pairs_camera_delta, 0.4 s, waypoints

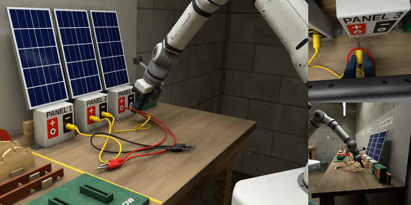R -61 21 1131, -43 77 47, 55 -19 81, 15. Camera 375, 3 -96 -26

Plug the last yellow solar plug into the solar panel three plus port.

position x=-18 y=-3 z=+12 grip=-15
